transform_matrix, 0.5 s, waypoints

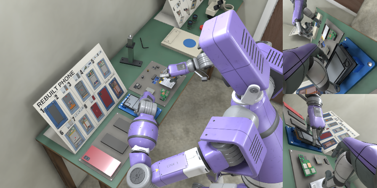R 468 -151 65, 47 18 -87, 59 66 46, 25, tips 16 19 107, 16 75 107, 6 43 74, -10 40 66. L 508 22 32, 56 -1 -83, 1 100 -1, 47, tips 15 -5 124, 15 -89 125, 6 -44 68, -10 -41 61. Base. Camera 87 708 1159, 32 -52 -79, -85 -53 0
right matrix: -0.655 0.593 0.468 0.468 0.727 0.664 0.176 -0.151 -0.206 0.456 -0.866 0.065; gripper: 0.025; thumb: 0.016 0.019 0.107; index: 0.016 0.075 0.107; middle: 0.006 0.043 0.074; ring: -0.010 0.040 0.066
left matrix: -0.827 0.006 0.562 0.508 -0.001 1.000 -0.013 0.022 -0.562 -0.011 -0.827 0.032; gripper: 0.047; thumb: 0.015 -0.005 0.124; index: 0.015 -0.089 0.125; middle: 0.006 -0.044 0.068; ring: -0.010 -0.041 0.061
base: 0.000 0.000 0.000

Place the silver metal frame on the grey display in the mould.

right matrix: -0.655 0.593 0.467 0.468 0.727 0.664 0.176 -0.151 -0.206 0.455 -0.866 0.065; gripper: 0.026; thumb: 0.017 0.019 0.106
left matrix: -0.820 0.015 0.571 0.507 0.004 1.000 -0.020 0.023 -0.572 -0.014 -0.820 0.025; gripper: 0.032; thumb: 0.015 -0.010 0.124; index: 0.015 -0.083 0.125; middle: 0.006 -0.044 0.069
base: 0.000 0.001 -0.001
